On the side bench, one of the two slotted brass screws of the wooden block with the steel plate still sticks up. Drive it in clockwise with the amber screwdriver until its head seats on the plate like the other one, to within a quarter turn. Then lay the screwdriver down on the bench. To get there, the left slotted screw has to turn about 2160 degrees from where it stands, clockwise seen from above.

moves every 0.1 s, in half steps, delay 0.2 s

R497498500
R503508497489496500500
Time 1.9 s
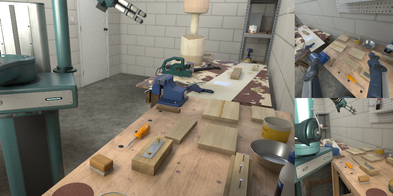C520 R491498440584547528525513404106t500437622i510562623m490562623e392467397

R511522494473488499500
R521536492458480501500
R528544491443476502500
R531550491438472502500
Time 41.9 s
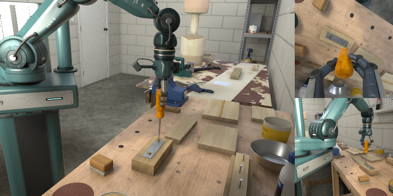C520 R512559412500600500494500600019t500482621i510517622m490515622e457483408

R497506500500570500500
R497508500500594500500
R497508500501604501500
R497506500501608501500
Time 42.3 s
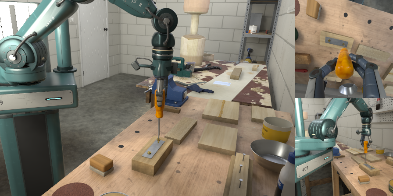C520 R511559412501600500524500597019t500482621i510517622m490515622e456482408

R497508500500610500500
R497508500500608500500
R497506500501608501500
R496506499501610501500
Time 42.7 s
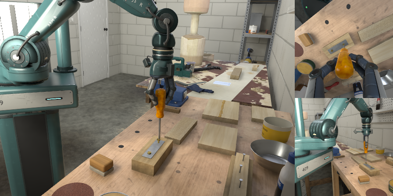C520 R511559412501600500585499552019t500482621i510517622m490515622e457481409

R497508500500610500500
R497508500500608500500e504504501
R496508499500608500500
R496506499501608501500
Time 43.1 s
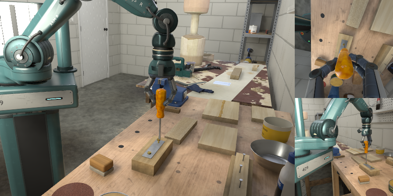C520 R511559412501600500597499475019t500482621i510517622m490515622e457480410

R497508500501608501500
R497508500500610500500
R497506500500610500500
R496506499500600500500
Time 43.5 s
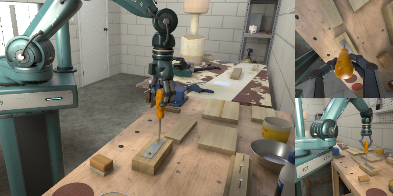C520 R511559412500600500550500414019t500482621i510517622m490515622e457480410

R496506499500552500500
R497504500501502501500
R496500502501482501500
R494494500500480500500
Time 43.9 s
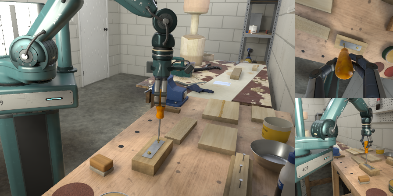C520 R511559412501600500491500400019t500482621i510517622m490515622e457479411

R493488502500480500500
R493486502500470500500
R494490500500438500500
R497494497500404500500
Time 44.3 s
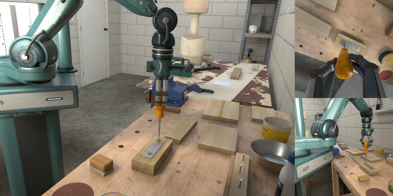C520 R511558412500600500505500400019t500482621i510517622m490515622e457478411

R497498497500388500500
R499498499500386500500
R499498499500384500500
R499500499500384500500
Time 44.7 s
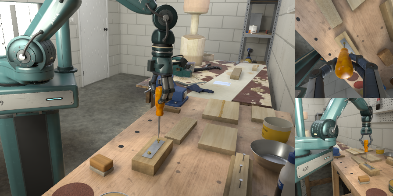C520 R510557412500600500564500423019t500482621i510517622m490515622e456479410

R500498500501384499500
R500498500501386499500
R500498500499386499500
R501498501499384499500
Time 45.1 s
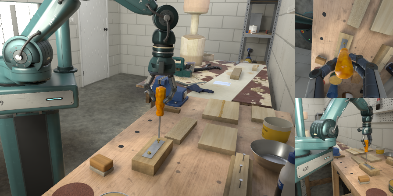C520 R511557412500600500600500499019t500482621i510517622m490515622e456480409

R500500503500384500500
R500498503500386500500
R499498501500392500500
R497498503500404500500
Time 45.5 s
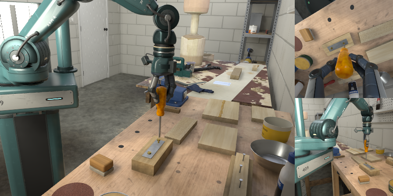C520 R512557412500600500565500576019t500482621i510517622m490515622e456481408

R497498503500432500500
R497498503499460499500
R497498503499482499500
R497498500
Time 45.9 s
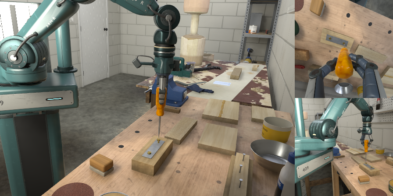C520 R512557412500600500502500600019t500482621i510517622m490515622e456482408

R497498500500500500500
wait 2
R496500499
hold
R496502499
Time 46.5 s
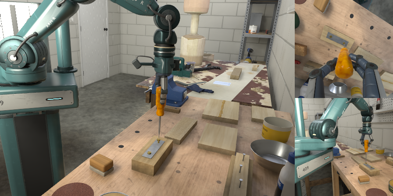C520 R512557412500600500494500600019t500482621i510517622m490515622e456482408

R497504500
hold
hold
hold
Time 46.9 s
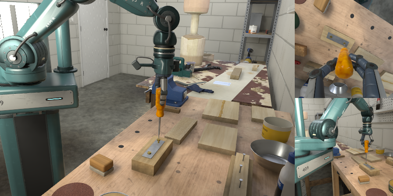C520 R512558411500600500494500600019t500482621i510517622m490515622e456482407

R496502502
R496506502
hold
hold
hold
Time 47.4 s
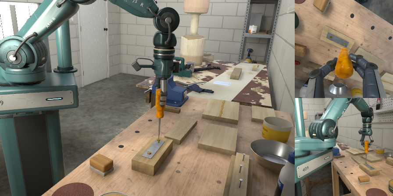C520 R512559412500600500494500600019t500482621i510517622m490515622e457483407

R496504502
R494508503500502500500
R493506504500518500500
R493506504500540500500
R497506503500570500500
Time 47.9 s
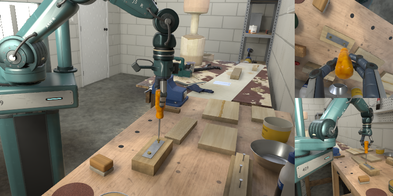C520 R511559412500600500494500600019t500482621i510517622m490515622e457483408

R499506501501594501500t500524488i500480492m500484493
R497508500501606501500
R496506499500608500500
R497506500500608500500
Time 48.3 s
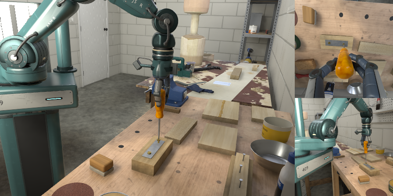C520 R511559412500600500541500591019t500482621i510517622m490515622e457482408

R497506500500608500500e503506500
R497506500500610500500
R496506499500610500500
R496506499500608500500
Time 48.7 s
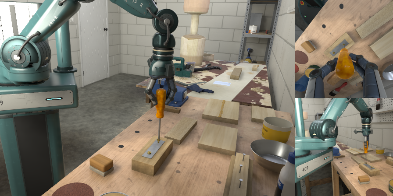C520 R511559413500600500594500535019t500483621i510518622m490516622e457481409

R497506500500608500500
R497506500500610500500
R497506500500610500500
R496506499500608500500
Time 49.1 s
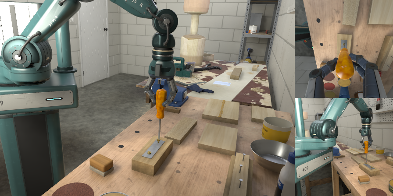C520 R511559412500600500590500457019t500483621i510518622m490516622e457481409

R496506499501608501500
R497506500500608500500
R497506500500600500500
R497506500500552500500
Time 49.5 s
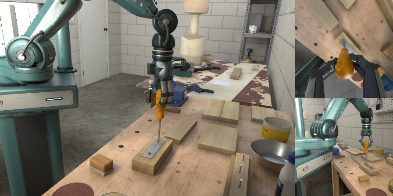C520 R511559412500600500532500405019t500483621i510518622m490515622e457480410

R496504499500502500500
R496498502500482500500
R494494503501482501500
R494488503500480500500
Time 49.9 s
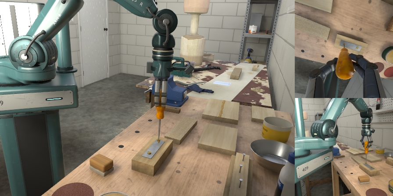C520 R511559412501600500494500400019t500483621i510518622m490515622e457479411

R494484503500470500500
R493490502500438500500
R494496500500404500500
R494498497500388500500
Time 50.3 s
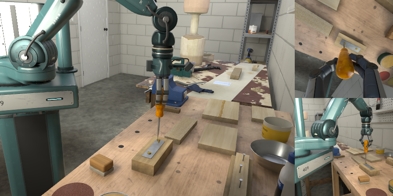C520 R511558413500600500512500401019t500483621i510518622m490515622e456479411

R496498496500384500500
R497498497500384500500
R499498499500384500500
R499498499500384500500
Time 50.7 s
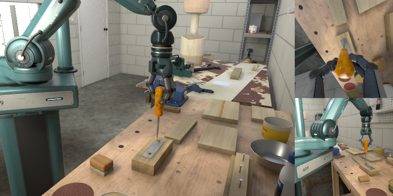C520 R510557412500600500579500438019t500483621i510518622m490515622e456479409

R500498497500386500500t500523489i500478491m500483493
R500498497500386500500
R501498499500384500500
R501500501500384500500
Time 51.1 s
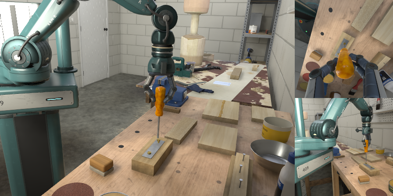C520 R510557412500600500598500521019t500483621i510518622m490515622e456480408

R501498501500386500500
R499498501500392500500
R499498501500404500500
R499498501500432500500
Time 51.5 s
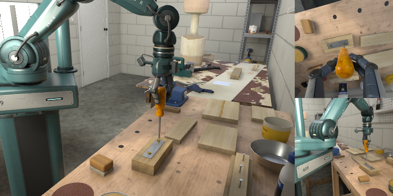C520 R511557411500600500547500588019t500483621i510518622m490515622e456482408

R499498501500460500500
R497498503500482497500
hold
R497498500500500500500
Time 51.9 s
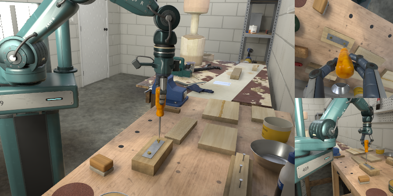C520 R512557411500600500496500600019t500483621i510518622m490515622e456482407

hold
hold
R496500504
R493500504
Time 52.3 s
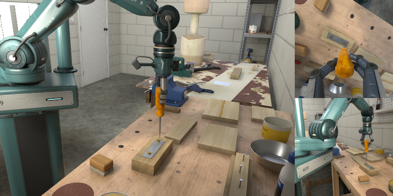C520 R512557411500600500494500600019t500483621i510518622m490515622e456482407

R494502503
R496504502
hold
hold
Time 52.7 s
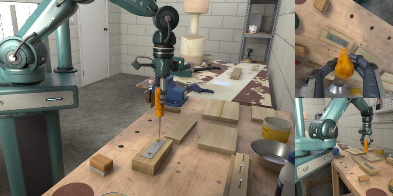C520 R511558412500600500494500600019t500483621i510518622m490515622e456482407

hold
R496502502
R494506500
hold
R496502502
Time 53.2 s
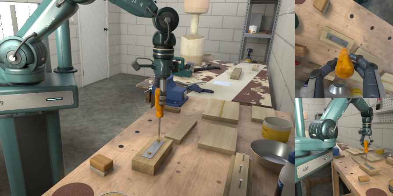C520 R511559412500600500494500600019t500483621i510518622m490515622e456482407

hold
hold
R499498501
R499494501
hold
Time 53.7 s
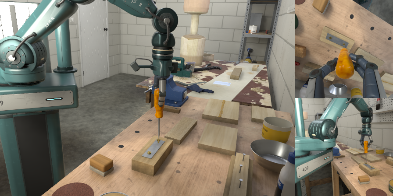C520 R511559412500600500494500600019t500483621i510518622m490515622e456482407

R497496500
hold
hold
R497502500
R497506500
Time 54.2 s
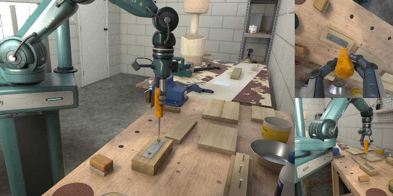C520 R511558412500600500494500600019t500483621i510518622m490515622e456482407

hold
hold
R499498501
R499494501
hold
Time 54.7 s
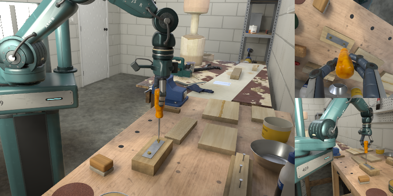C520 R511559412500600500494500600019t500483621i510518622m490515622e456482407

hold
hold
R497502500
R497506500
hold
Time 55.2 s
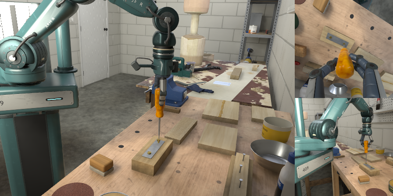C520 R511558412500600500494500600019t500483621i510518622m490515622e456482407

hold
R499496501
R499490501
R496490502
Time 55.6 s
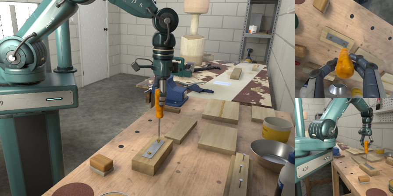C520 R511559412500600500494500600019t500483621i510518622m490515622e456483407

R496492502
R496496502
hold
hold
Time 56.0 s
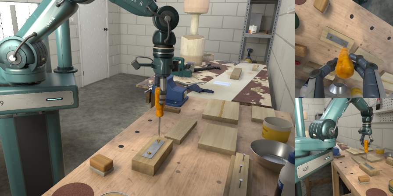C520 R511557412500600500494500600019t500483621i510518622m490515622e456482407

R497502500
R496504502
R496504502
hold
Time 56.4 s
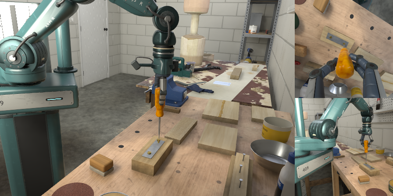C520 R511558412500600500494500600019t500483621i510518622m490515622e456482407

hold
hold
R499502501
R499504501
R499502501
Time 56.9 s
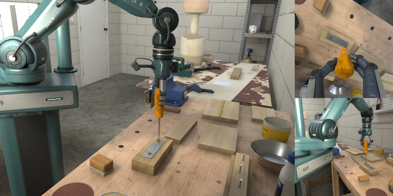C520 R511559412500600500494500600019t500483621i510518622m490515622e456482407

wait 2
R497498500
R497496500
R496496502
R496496502
hold
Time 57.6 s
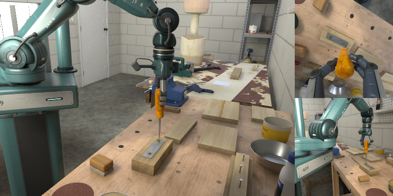C520 R511559412500600500494500600019t500483621i510518622m490515622e456483408

hold
R496502502
R496506502t500523490i500477490
hold
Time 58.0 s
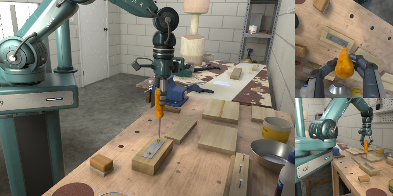C520 R511558412500600500494500600019t500483621i510518622m490515622e456482408

hold
R497498500
R497496500
R497496500
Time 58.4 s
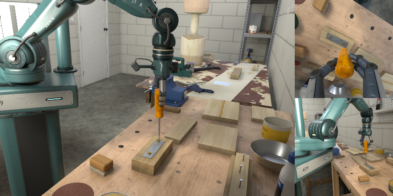C520 R511559412500600500494500600019t500483621i510518622m490515622e456482408

R496496502
hold
hold
R497502500
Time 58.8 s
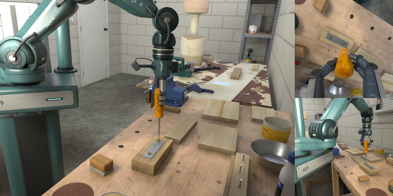C520 R511558412500600500494500600019t500483621i510518622m490515622e456482407

R499506499
hold
hold
hold
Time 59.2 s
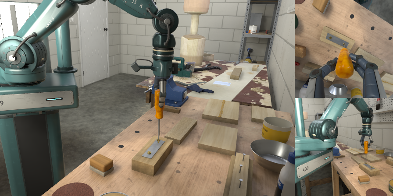C520 R511559412500600500494500600019t500483621i510518622m490515622e456483407

R497504503
R496508504500502500500
R496508504500518500500
R497506503500540500500
R499508501500570500500
R497508500500594500500
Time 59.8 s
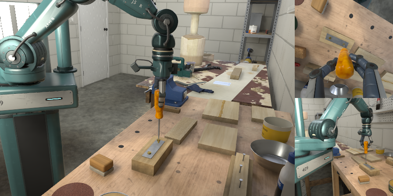C520 R511559412501600500500500600019t500483621i510517622m490515622e456483408

R496508502501606501500
R497508500501608501500
R497508500500608500500
R497508500500608500500e503504500
